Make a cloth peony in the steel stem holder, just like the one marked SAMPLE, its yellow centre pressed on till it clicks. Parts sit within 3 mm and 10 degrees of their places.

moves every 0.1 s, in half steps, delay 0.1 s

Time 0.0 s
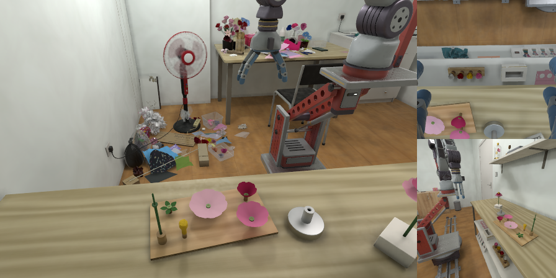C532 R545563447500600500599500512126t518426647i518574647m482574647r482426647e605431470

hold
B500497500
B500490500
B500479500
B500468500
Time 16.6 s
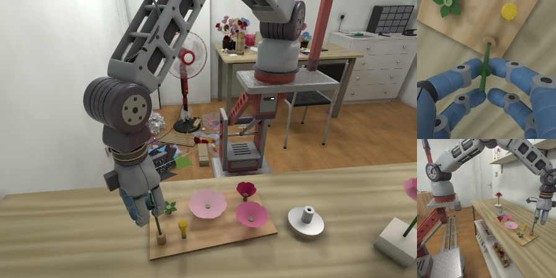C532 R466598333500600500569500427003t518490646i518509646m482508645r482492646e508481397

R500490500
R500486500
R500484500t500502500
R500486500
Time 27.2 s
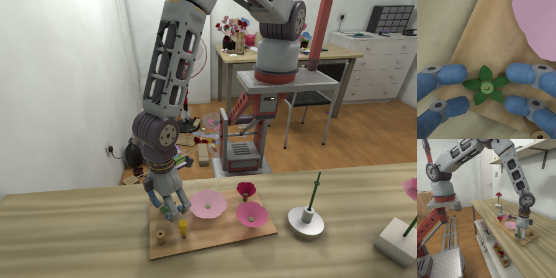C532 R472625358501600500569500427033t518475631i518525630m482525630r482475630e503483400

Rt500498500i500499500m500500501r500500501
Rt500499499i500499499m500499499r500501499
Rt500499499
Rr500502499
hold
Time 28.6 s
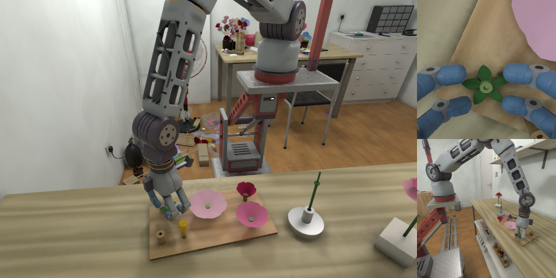C532 R472623358500600500569500427033t518475630i518523630m482523630r482477630e503481401

R528438499
R559434494m500498500
R586442490
R602448490t500501500i500497499m500497499r500503499
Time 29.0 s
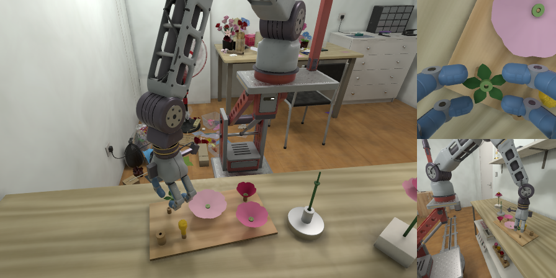C532 R478612357500600499569499427030t518476630i518522630m482522631r482478631e509472402

R604450491
R604452491
R604452491t500502499
R604452491
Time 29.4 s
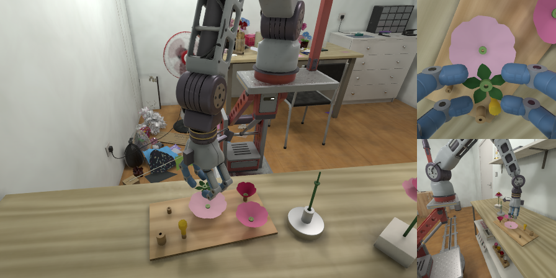C532 R500601355500600499569500427030t518476631i518522630m482522631r482478631e523460402

R602452490
R602452490
R604452491
R604452491
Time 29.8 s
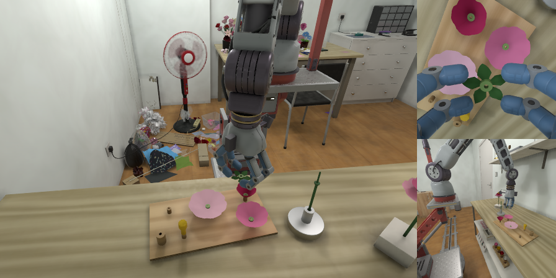C532 R521591354500600500569500427029t518476630i518522630m482522631r482478631e538450404

R604452491
R604454491
R602460490
R595474490
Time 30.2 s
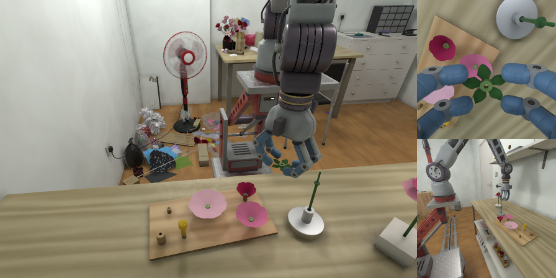C532 R546580352500600500569500427029t518476630i518522630m482522631r482478631e555442409

R583488491
R557504494
R530514498
R512512499
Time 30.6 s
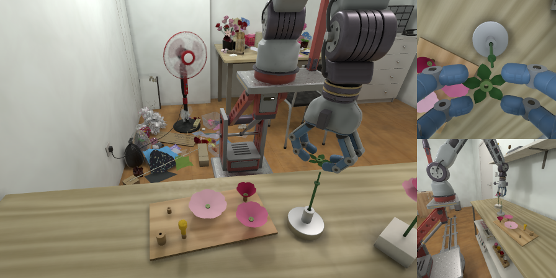C532 R561578350500600500569500427029t518476630i518522630m482522631r482478631e562441409

hold
R498500499
hold
hold
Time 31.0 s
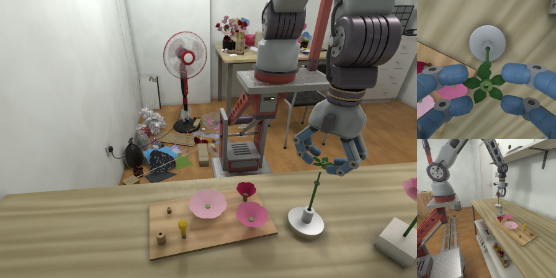C532 R562579350500600500569500427029t518476630i518522630m482522631r482478631e562442408

hold
R501512498
R501522498
R501524498
R500516500
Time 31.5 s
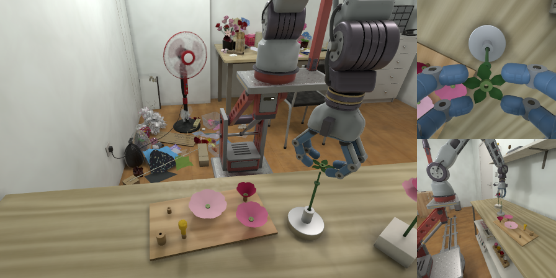C532 R562582350500600500569500427029t518476630i518522630m482522631r482478631e562444406

R500514500
R500514500
R500516500
R500520500
